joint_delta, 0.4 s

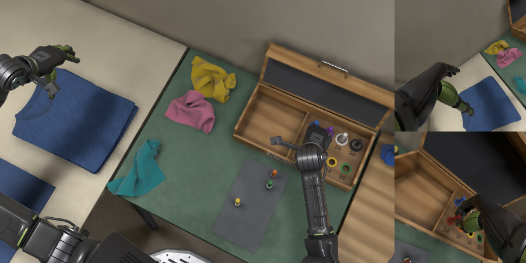R joints 57 30 -48 80 36 -74 34, 641 -198 928, 2 1 -100, 100 1 2, 4, tips 15 39 124, 24 59 125, 6 56 125, -10 43 56, -22 42 51. L joints 3 109 24 97 104 -77 15, 421 450 1225, 0 0 -100, -100 -1 0, 96, tips 15 12 123, 21 -106 124, 4 -106 125, -13 -107 122, -28 -104 102. Torso joints 432. Base. Camera 84 -174 2371, 29 19 -94, 45 -89 -4

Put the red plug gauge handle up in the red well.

R494499499498496507501496t502509497i499493498m500498499r500500500l501500500
